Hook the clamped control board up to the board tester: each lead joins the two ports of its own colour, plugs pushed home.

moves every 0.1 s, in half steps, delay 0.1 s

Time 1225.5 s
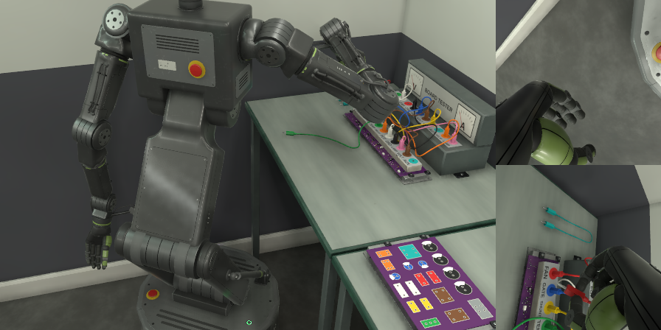C534 R586679632542586472535513593001t519535606i519556608m506545563r490543556l478542551e584657557 L375811561507565424541429443036t515479624i521428626m504427625r488427622l473425609e385687571

R567496500487512468500
R571500505487512468500
R571500505488512466500
R571500505488512466500
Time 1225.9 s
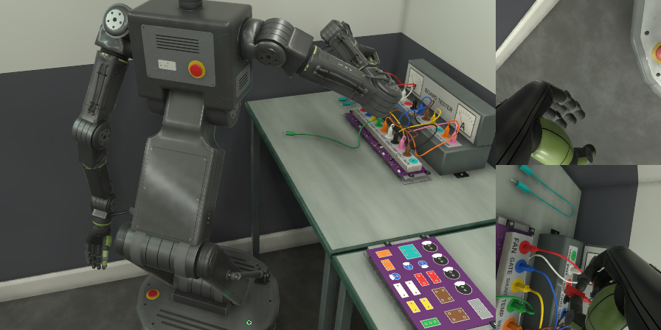C534 R601678631557571459547512587001t519535606i519556608m506545563r490543556l478542551e585655559 L376811561507565424541429443036t515479624i521428626m504427625r488427622l473425609e385687571

R571502505488512466500
R571502505488512466500
R572504506487512468500
R571508507489512469500
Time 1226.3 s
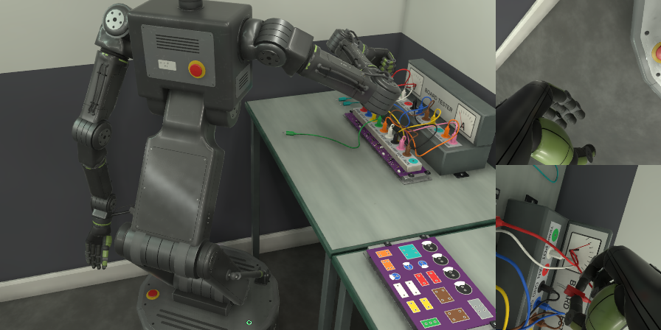C534 R617677631568552448558507582001t519535606i519556608m506545563r490543556l478542551e585656563 L376811561507565424541429443036t515479624i521428626m504427625r488427622l473425609e385687571

R563518509493508474500
R553530510495506482500
R539532510496504488500
R525528509498502492500t499510495i502488494
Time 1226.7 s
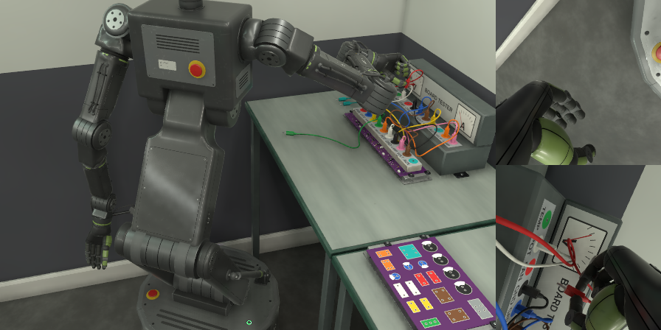C534 R631682632571537440564501577001t519535606i519556609m506545563r490543556l478542551e584659567 L376811561507565424541429443036t515479624i521428626m504427625r488427622l473425609e385687571

R513516506
hold
hold
hold
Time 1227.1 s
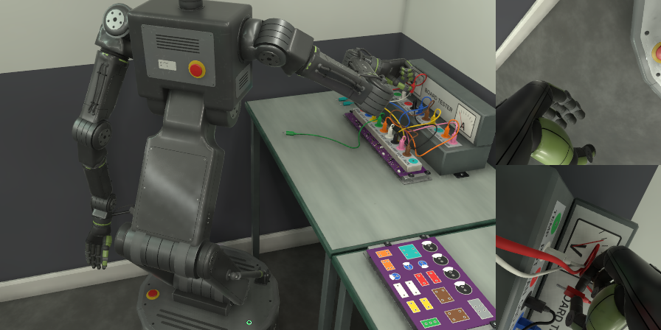C534 R633685633572534440564500577001t518535607i518556609m506545563r490543556l478542551e583660568 L376811561507565424541429443036t515479624i521428626m504427625r488427622l473425609e385687571

Rt501511494i503488493
R499500502498500499500
hold
hold
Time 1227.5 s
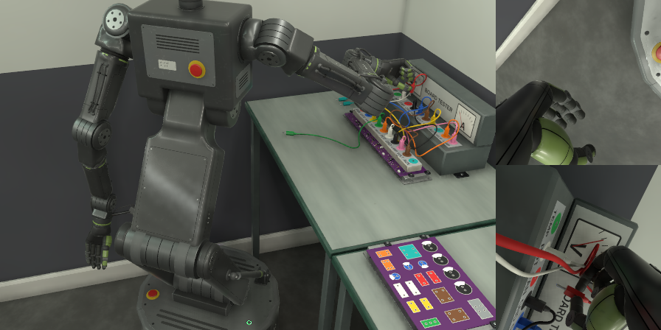C534 R633685633572534440564500577001t518535607i518556609m506545563r490543556l478542551e583660568 L376811561507565424541429443036t515479624i521428626m504427625r488427622l473425609e385687571

hold
hold
hold
hold
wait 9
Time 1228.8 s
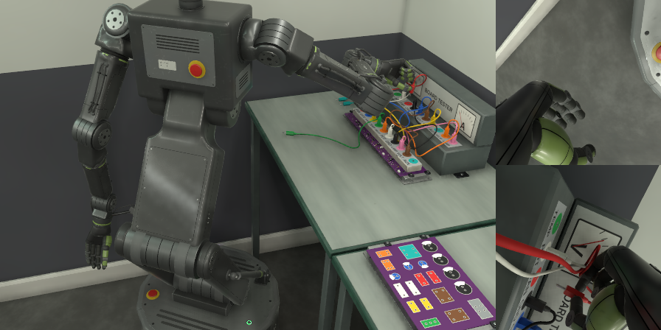C534 R633685633572534440564500577001t518534607i518556609m506545563r490543556l478542551e583660568 L376811561507565424541429443036t515479624i521428626m504427625r488427622l473425609e385687571

hold
hold
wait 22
R497506501495500497500
R496514502492500495500t501516491i503484489
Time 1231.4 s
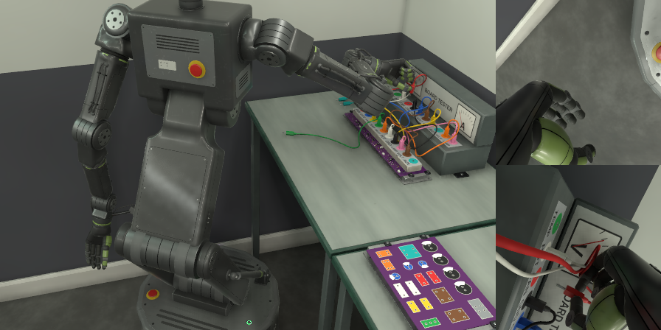C534 R633685633573533439564500577001t518534607i518556609m506545563r490543556l478542551e583660568 L376811561507565424541429443036t515479624i521428626m504427625r488427622l473425609e385687571

R495520504488500492500t502518490i504483488
R497520505488500492500t502518489
R495518504490500494500
R496514502492500495500i504482488
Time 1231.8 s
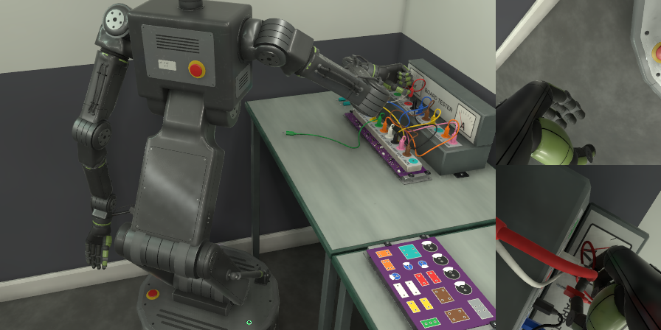C534 R633689634574524437564503576001t518535607i518556609m506545563r490543556l478542551e581662571 L376811561507565424541429443036t515479624i521428626m504427625r488427622l473425609e385687571

R496510502
hold
R494502501498498499500
hold
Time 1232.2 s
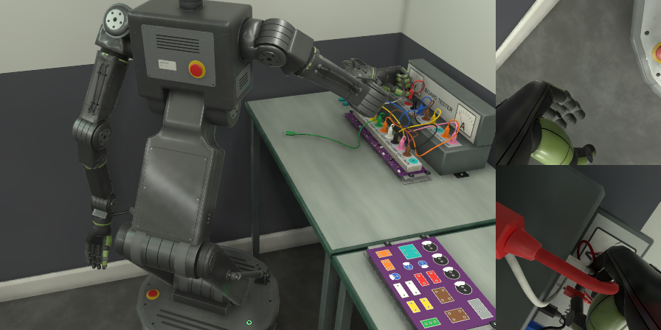C534 R633690634574521437564503576001t518535607i518556609m506545563r490543556l478542551e581663572 L376811561507565424541429443036t515479624i521428626m504427625r488427622l473425609e385687571

R497500501
Rt502519488i504481486
R497504501499500502500t502520488
R496508500498500503500
R494510501t502520487
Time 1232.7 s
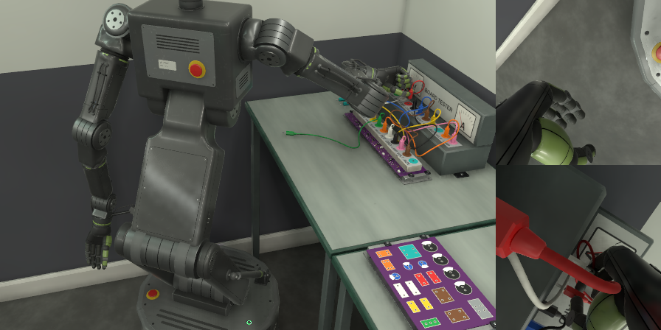C534 R633690633574521436565503576001t518535607i519556609m506545563r490543556l478542551e580663572 L376811561507565424541429443036t515479624i521428626m504427625r488427622l473425609e385687571

R496510502
R497508501
R497506501
R497506501
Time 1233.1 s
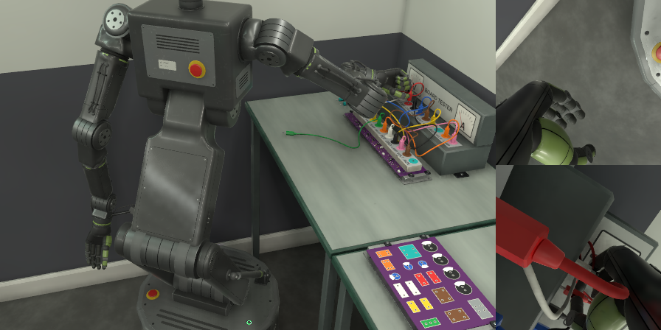C534 R633692633574522436565504576000t518535607i519556609m506545563r490543556l478542551e580664572 L376811561507565424541429443036t515479624i521428626m504427625r488427622l473425609e385687571

R497508501
R497508501
R497508501
R497508501
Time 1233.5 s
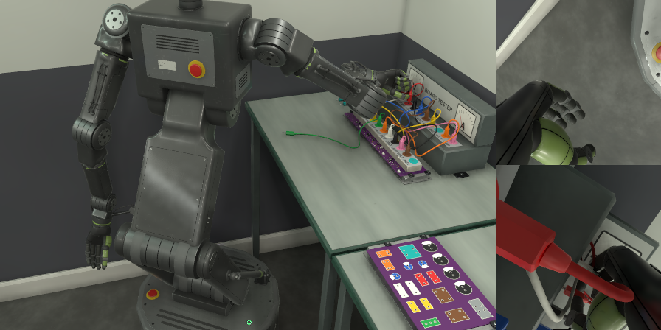C534 R633692633574522436565503576000t518535607i519556609m507545563r490543556l478542551e580664572 L375811561507565424541429443036t515479624i521428626m504427625r488427622l473425609e385687571

hold
hold
R499506502508498510500t503523485i505478483
R499508502517498518500t504526482i506475480
R498508503523498519500t504527481i506475479
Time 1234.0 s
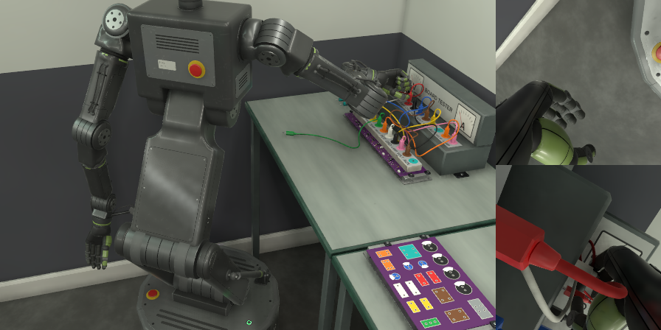C534 R633693633573530438564502577000t517535607i518556609m507545563r490543556l478542551e580663570 L375811561507565424541429443036t515479624i521428626m504427625r488427622l473425609e385687571

R498506503526498519500
R498510503522498514500t505527480i507474478
R495514504515498507500
R493520503509500501500
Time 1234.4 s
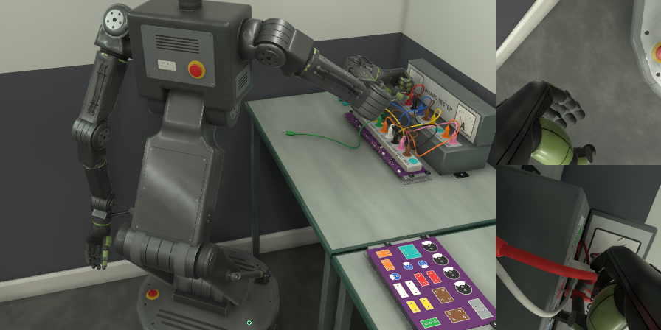C534 R633694633570545445563497577000t515535607i518556610m506545563r490543556l478542551e581662566 L375811561507565425541429442036t515479624i521428626m504427625r488427622l473425609e385687571

R493524503506500499500
R492526502506498499500
R490530501504498498500e497504493
R489530498503498499500
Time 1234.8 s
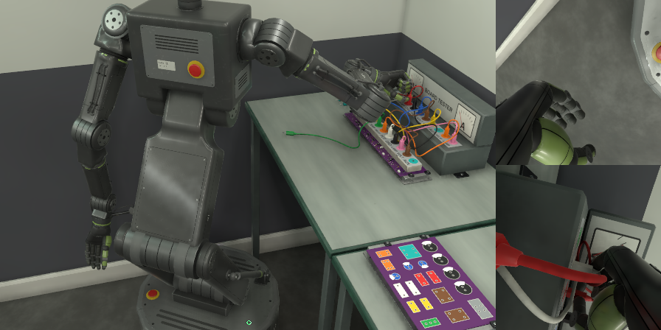C534 R632696633571546447563490577000t514536607i518557610m507545563r490543556l478542551e581663565 L375811561507565425541429443036t515479624i521428626m504427625r488427622l473425609e385687571

R488528497502500501500
R489530498
hold
hold
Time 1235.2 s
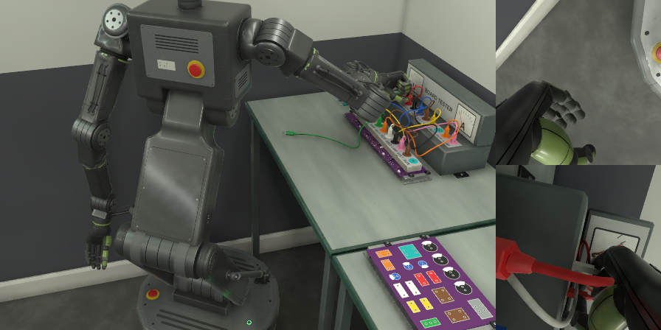C534 R632696633572546448564487576000t513537606i518558610m507545564r490543556l478542551e581663565 L375811561507565425541429443036t515479624i521428626m504427625r488427622l473425609e385687571

R493522500494498506500
R494514501491498506500
R496508502490498508500
R498502503491498506500
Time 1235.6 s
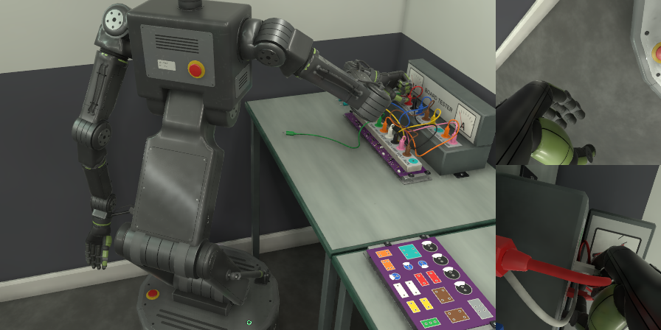C534 R632696633570547446564492577000t514537607i518557610m507545564r490543556l478542551e581663565 L376811561507565424541429443036t515479624i521428626m504427625r488427622l473425609e385687571

R500496504494498506500
R501492506494498506500
R501492506
hold
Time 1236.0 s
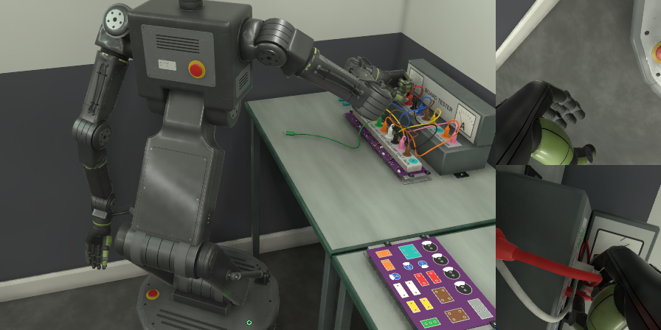C534 R632696633569547445563497577000t516536607i518557610m507545563r490543556l478542551e582662565 L376811561507565425541429443036t515479624i521428626m504427625r488427622l473425609e385687571

hold
Rt505524483i506475479r500500501l500500501
Rt503513491i503487489m500499504r500500503
Rt502498499i500503496m500500506r500498508l501499504
Rt501492500i499509498m500498508r500499506l501498505
Rt500491500i498510498m499499509
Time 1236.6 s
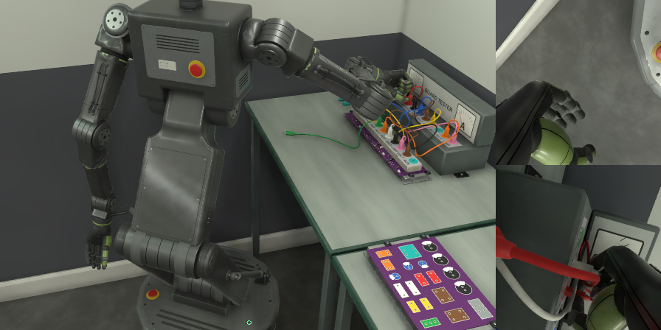C534 R632695633569547445563497577002t517535606i519558608m507544568r490541561l478541554e582662566 L375811561507565425541429443036t515479624i521428626m504427625r488427622l473425609e385687571

Ri498509500m499500508r500500502
Rt500498500i499503500m499501506r500500502l500500502
Ri500499500
Rr500500502l500500502
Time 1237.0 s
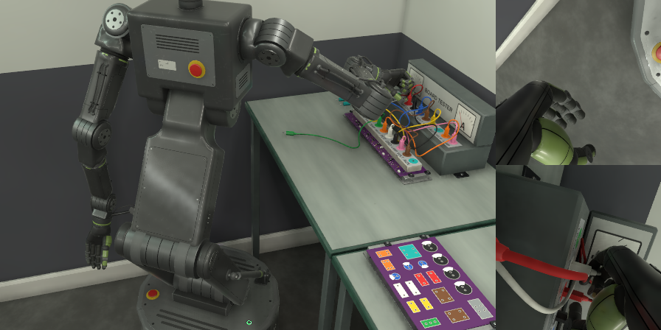C534 R632695634569547446563497577013t517527607i517568608m506543577r490541564l479540557e582662566 L376811561507565424541429443036t515479624i521428626m504427625r488427622l473425609e385687571

Rr500499501
Ri500499500
Rm501500500l500499501
R496492502
R491480506m501500499
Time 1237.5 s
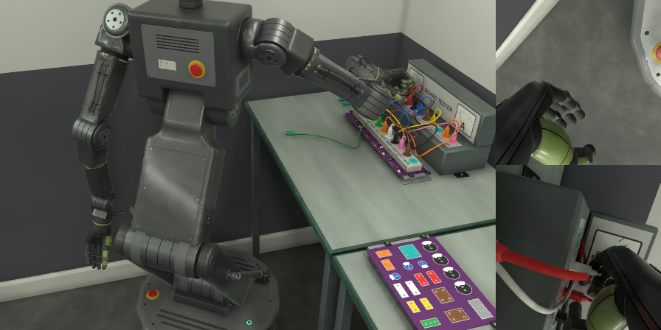C534 R632695634569547445563497577012t517528607i517567608m506543577r490540566l478539559e582662566 L376811561507565424541429443036t515479624i521428626m504427625r488427622l473425609e385687571

R483460513
R475444517499500502500m500500498
R458448514504498509500m499500498
R438464504509494520500
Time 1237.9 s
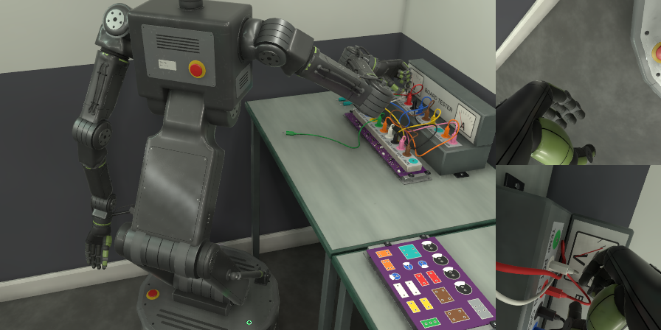C534 R627685636568550447563498578012t517528607i517566608m507543575r490540566l478539560e583660567 L376811561507565424541429443036t515479624i521428626m504427625r488427622l473425609e385687571

R425480491512490529500
R423492484513490532500
R424498482515490533500e506488464
R423500484515488533500
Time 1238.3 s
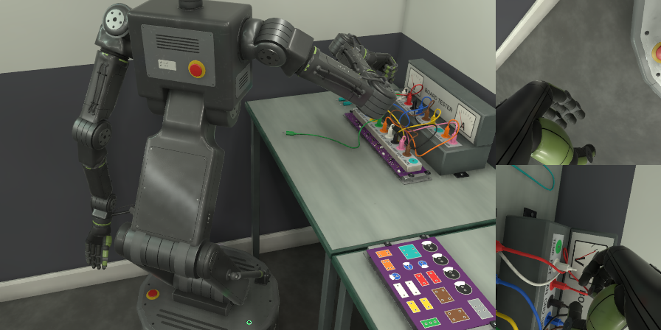C534 R610684634559569458556503583012t517528607i517566608m506543575r490540566l478539560e584658561 L376811561507565424541429443036t515479624i521428626m504427625r488427622l473425609e385687571

R423500484515488533500
R424502485514490535500
R425502483514490535500
R425502483516488534500
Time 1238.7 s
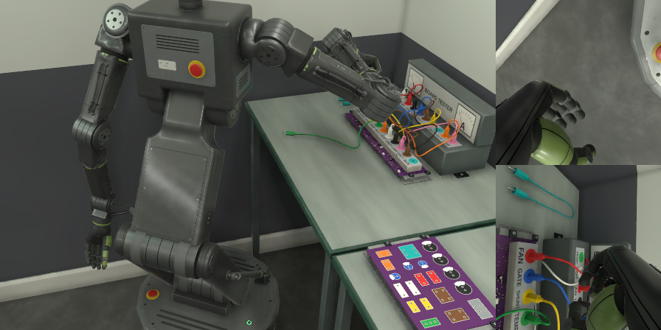C534 R595684631545584469548507587012t517528607i517566608m506543575r490540566l478539560e584657554 L376811561507565424541429443036t515479624i521428626m504427625r488427622l473425609e385687571

R424506485516488534500
R424514485514490535500
R425528483514490535500
R427540484515488533500
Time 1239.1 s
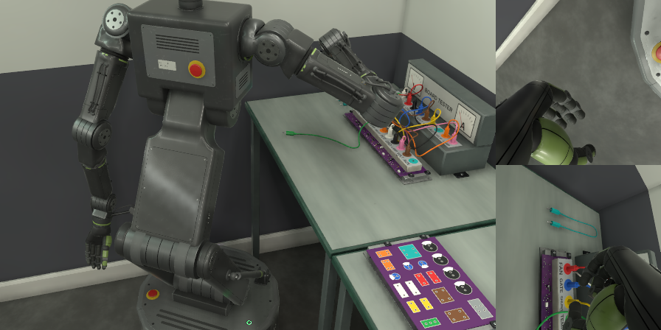C534 R575688627521596484537507592012t517528607i517566608m506543575r490540566l478539560e582656542 L375811561507565424541429443036t515479624i521428626m504427625r488427622l473425609e385687571

R424548485515488533500
R424550485514488535500
R425550483514488535500
R427550484513488532500
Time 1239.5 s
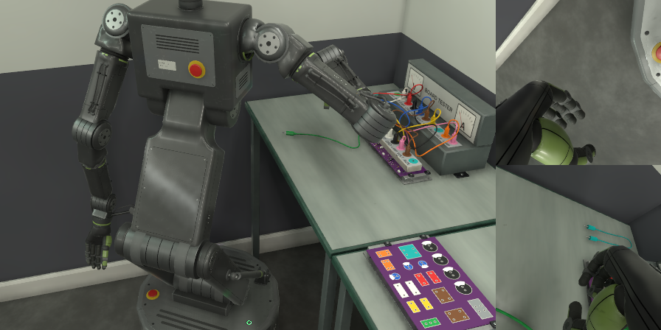C534 R558699623497600496527505596012t517528607i517566608m506543575r490540566l478539560e573661529 L375811561507565425541429443036t515479624i521428626m504427625r488427622l473425609e385687571

R431548485512490529500
R439546487513490527500
R449540491511492524500
R462534493507494519500
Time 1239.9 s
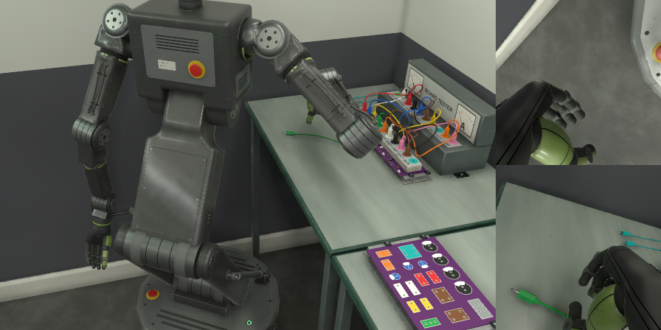C534 R544709620477597504520501598012t517528607i517566608m506543575r490540566l478539560e564664520 L375811561507565425541429443036t515479624i521428626m504427625r488427622l473425609e385687571

R476524497504496512500
R491512499
R499502502
hold
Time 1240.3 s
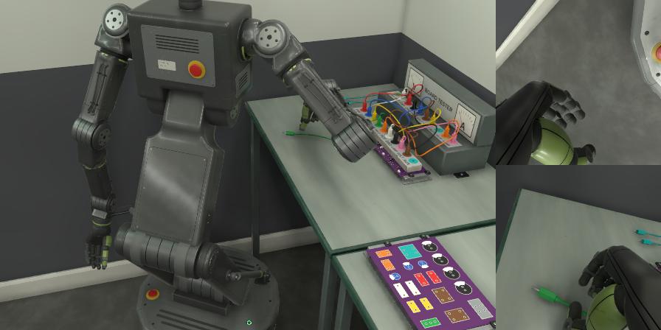C534 R541712620471596505518500598012t517528607i517566608m506543575r490540566l478539560e562664518 L375811561507565425541429443036t515479624i521428626m504427625r488427622l473425609e385687571

hold
hold
hold
R500500504
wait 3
R486506503500502500500
R473516502500504500500
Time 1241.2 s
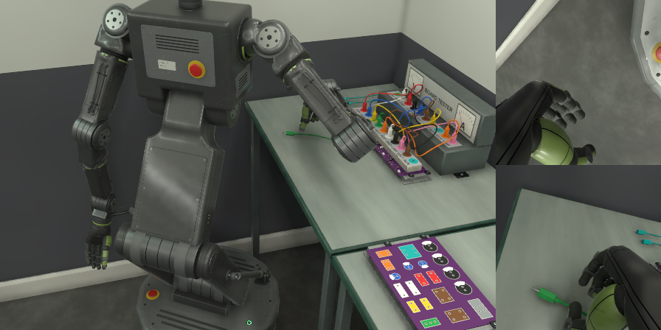C534 R541712620472596505518500598012t517528607i517566608m506543575r490540566l478539560e561666518 L375811561507565424541429443036t515479624i521428626m504427625r488427622l473425609e385687571

R466522502500506500500
R467522503500506500500
R476524504
R486526503
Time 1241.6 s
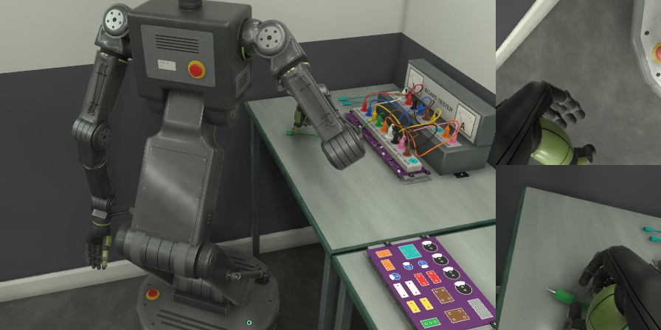C534 R534717620472596507522499598012t517528607i517566608m506543575r490540566l478539560e553672518 L375811561507565425541429443036t515479624i521428626m504427625r488427622l473425609e385687571

R494522501
R499516502
hold
R501502503
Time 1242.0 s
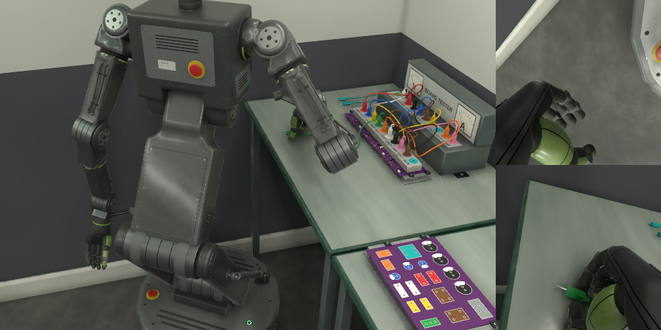C534 R532721620471596507522500598012t517528606i517566608m506543575r490540566l478539560e552673518 L375811561507565424541429443036t515479624i521428626m504427625r488427622l473425609e385687571

hold
hold
Rt500505500i501495500
hold
Ri500495500
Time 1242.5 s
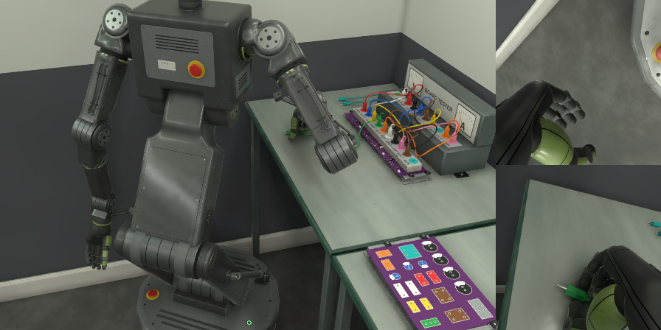C534 R532721621472596507522500598007t518531606i518563608m506543575r490540566l478539560e552673518 L375811561507565424541429443036t515479624i521428626m504427625r488427622l473425609e385687571

Ri500495500
Ri500495500
Rt500502500i501495500
Rt500499500i500499500
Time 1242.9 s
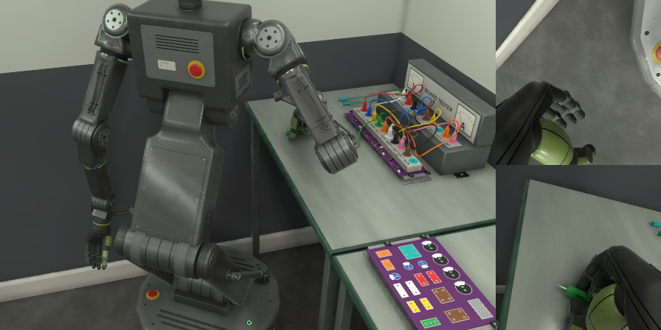C534 R532721621472596507522500598003t518532606i518558608m506543574r490540566l478539560e552673518 L375811561507565424541429443036t515479624i521428626m504427625r488427622l473425609e385687571

R499504502t500506497i501494496m500501498r500500499l501500499
R500506500t501513493i502488492m500500497r500500497l501500497
R500508500t502518490i504484489m500500497
Rm500500497r500500497l501500497
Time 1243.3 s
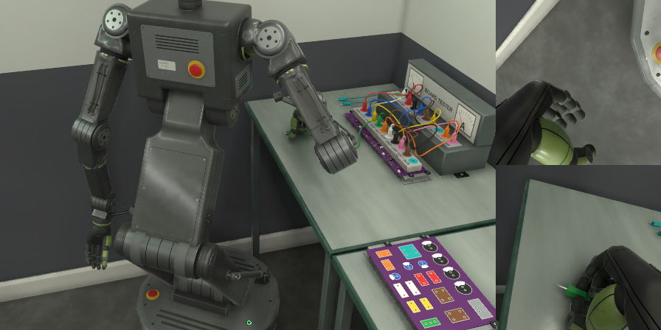C534 R532722621472596507522499598000t518535605i519557606m506543572r490540563l479539557e552673518 L375811561507565425541429443036t515479624i521428626m504427625r488427622l473425609e385687571

Ri504483491m500500497r500500497l501501497
Rt502516492i503484491m500500497
Rm500500497r500500497l500500498
Rm500500497l500500498
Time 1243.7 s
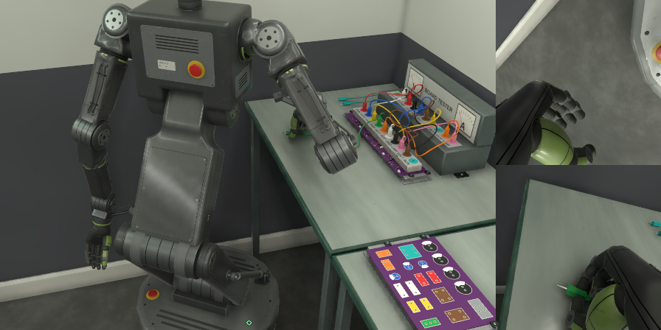C534 R532722621472596507522499598000t518535605i519557607m506543568r491540560l479540554e552673518 L375811561507565424541429443036t515479624i521428626m504427625r488427622l473425609e385687571

Rm500500497r500501497
hold
Rm500501498r499501498l500501499
hold
R501494503t501514493i502485492m500501498r499501499l500501499
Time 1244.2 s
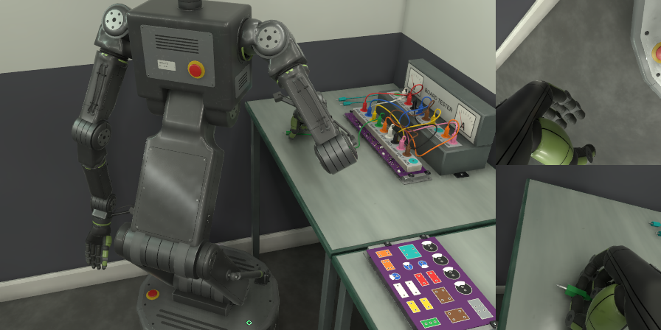C534 R532722621472596507522499598001t518535605i519557607m506544564r490541557l479541552e552673518 L375811561507565425541429443036t515479624i521428626m504427625r488427622l473425609e385687571

R499486502t501512494i502487493l500501499
R507474504498500499500t501511495i502488494r500502499
R519456507497502493500t501510495i502489494
R534442514495502485500i502490494
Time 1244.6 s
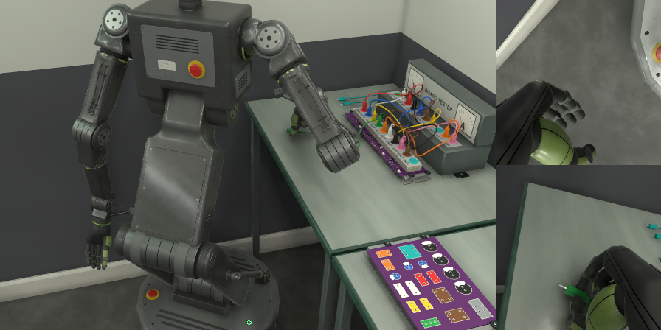C534 R534716621474596506523500597001t518535606i519556608m506545563r490543556l478542551e554672519 L375811561507565424541429443036t515479624i521428626m504427625r488427622l473425609e385687571

R548434521493500477500t501509495
R559434526492500469500
R564438526491502466500t501509496i502491494
R566440527489502465500
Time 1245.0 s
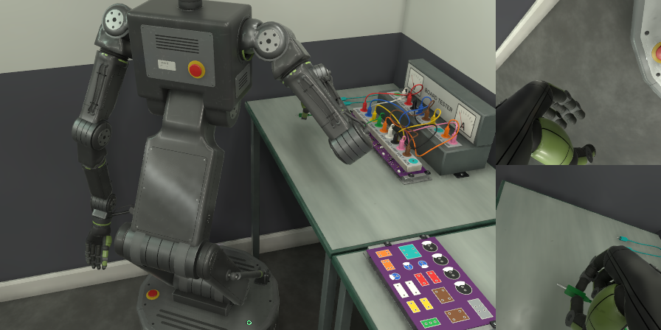C534 R547703625494600501523500597001t518535606i519556608m506545563r490543556l478542551e565671530 L375811561507565424541429443036t515479624i521428626m504427625r488427622l473425609e385687571

R566442527489502465500t501508496
R566444527490502463500
R564446526490502463500
R564446526489502465500t500508496
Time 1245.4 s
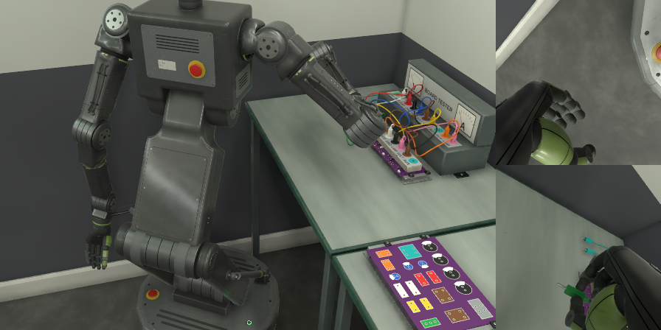C534 R561692630518598494525501597001t519535606i519556608m506545563r490543556l478542551e573668540 L375811561507565424541429443036t515479624i521428626m504427625r488427622l473425609e385687571

R564446526488502464500
R568452527489502462500
R572464529490502463500
R576476529490502463500
